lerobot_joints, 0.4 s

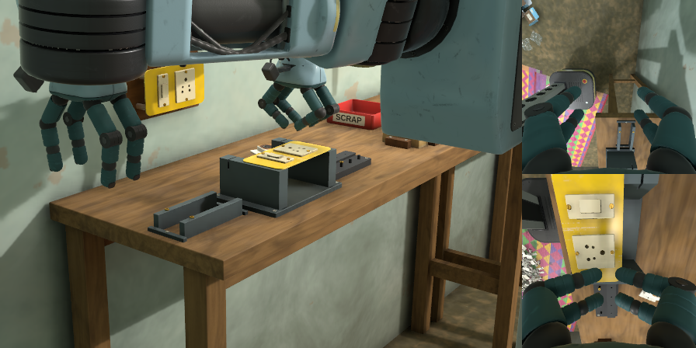R joints 98 49 -109 113 -90 75 -118, 434 -156 95, 1 1 -100, 100 0 1, 14, tips 19 -15 109, 19 15 109, -19 15 109, -19 -15 109. L joints 105 80 -101 125 -86 93 44, 380 328 164, 0 0 -100, 100 0 0, 75, tips 19 46 131, 19 -45 131, -19 -45 131, -19 45 131. Torso joints 674. Base. Camera -311 898 434, 59 -75 -31, -79 -62 0
{"right_j1.pos": 98.3, "right_j2.pos": 49.3, "right_j3.pos": -108.7, "right_j4.pos": 112.7, "right_j5.pos": -89.6, "right_j6.pos": 74.9, "right_j7.pos": -117.6, "right_grip.pos": 12, "right_thumb_x.pos": 18.6, "right_thumb_y.pos": -15.1, "right_thumb_z.pos": 109.1, "right_index_x.pos": 18.6, "right_index_y.pos": 14.9, "right_index_z.pos": 109.5, "right_middle_x.pos": -18.6, "right_middle_y.pos": 15.1, "right_middle_z.pos": 109.4, "right_ring_x.pos": -18.6, "right_ring_y.pos": -14.7, "right_ring_z.pos": 109.4, "left_j1.pos": 105.0, "left_j2.pos": 80.4, "left_j3.pos": -100.6, "left_j4.pos": 125.4, "left_j5.pos": -86.3, "left_j6.pos": 92.8, "left_j7.pos": 44.5, "left_grip.pos": 67, "left_thumb_x.pos": 18.6, "left_thumb_y.pos": 45.5, "left_thumb_z.pos": 130.9, "left_index_x.pos": 18.6, "left_index_y.pos": -45.2, "left_index_z.pos": 130.9, "left_middle_x.pos": -18.6, "left_middle_y.pos": -45.3, "left_middle_z.pos": 131.3, "left_ring_x.pos": -18.6, "left_ring_y.pos": 45.3, "left_ring_z.pos": 131.0, "t1.pos": 674.0, "forward.pos": 0.0, "left.pos": 0.0, "turn_left.pos": 0.0}

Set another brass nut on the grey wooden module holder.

{"right_j1.pos": 97.2, "right_j2.pos": 68.3, "right_j3.pos": -115.9, "right_j4.pos": 115.9, "right_j5.pos": -95.5, "right_j6.pos": 70.9, "right_j7.pos": -132.2, "right_grip.pos": 12, "right_thumb_x.pos": 18.6, "right_thumb_y.pos": -15.2, "right_thumb_z.pos": 109.0, "right_index_x.pos": 18.6, "right_index_y.pos": 15.0, "right_index_z.pos": 109.4, "right_middle_x.pos": -18.6, "right_middle_y.pos": 15.2, "right_middle_z.pos": 109.3, "right_ring_x.pos": -18.6, "right_ring_y.pos": -14.8, "right_ring_z.pos": 109.4, "left_j1.pos": 105.1, "left_j2.pos": 80.3, "left_j3.pos": -100.5, "left_j4.pos": 125.1, "left_j5.pos": -86.1, "left_j6.pos": 93.0, "left_j7.pos": 44.4, "left_grip.pos": 67, "left_thumb_x.pos": 18.6, "left_thumb_y.pos": 45.7, "left_thumb_z.pos": 130.9, "left_index_x.pos": 18.6, "left_index_y.pos": -45.6, "left_index_z.pos": 130.9, "left_middle_x.pos": -18.6, "left_middle_y.pos": -45.6, "left_middle_z.pos": 131.3, "left_ring_x.pos": -18.6, "left_ring_y.pos": 45.7, "left_ring_z.pos": 131.0, "t1.pos": 672.3, "forward.pos": 0.0, "left.pos": 0.0, "turn_left.pos": 0.0}
